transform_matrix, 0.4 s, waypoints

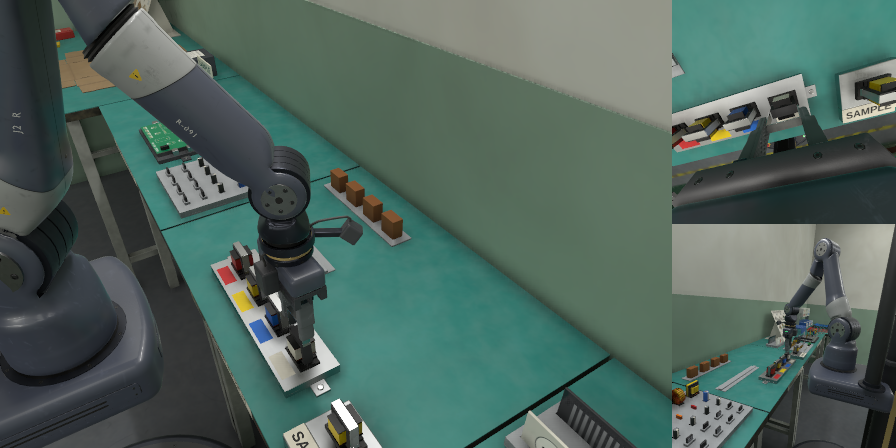R 354 -145 95, 0 0 -100, 0 -100 0, 44. Base. Camera 170 -627 618, 38 72 -58, 87 -49 -5
matrix: 1.000 0.004 0.000 0.354 0.004 -1.000 -0.002 -0.145 0.000 0.002 -1.000 0.095; gripper: 0.044
base: 0.000 0.000 0.000

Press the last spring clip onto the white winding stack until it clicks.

matrix: 1.000 0.004 -0.001 0.354 0.004 -1.000 -0.002 -0.145 -0.001 0.002 -1.000 0.077; gripper: 0.035
